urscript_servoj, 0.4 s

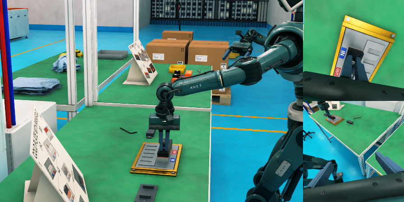R joints -17 65 30 121 -64 75 -49, 365 -287 270, 29 77 -57, 94 -35 0, 110. L joints 60 73 -74 54 90 -75 -90, 415 636 72, 0 0 -100, 94 34 0, 9. Torso joints 432. Base. Camera -86 1964 626, 37 -89 -26, -92 -39 2
servoj([-0.2901, 1.1266, 0.5212, 2.1102, -1.1210, 1.3063, -0.8588]) # right
rq_move(0) # right
servoj([1.0540, 1.2685, -1.2903, 0.9447, 1.5795, -1.3103, -1.5740]) # left
rq_move(235) # left
set_torso([0.432])
set_base([0.000, 0.000, 0.0000])

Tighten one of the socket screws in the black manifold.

servoj([-0.2886, 1.1290, 0.5243, 2.1112, -1.1181, 1.3081, -0.8547]) # right
servoj([1.0940, 1.2532, -1.3334, 0.9241, 1.5900, -1.3089, -2.5472]) # left
rq_move(255) # left
set_torso([0.431])
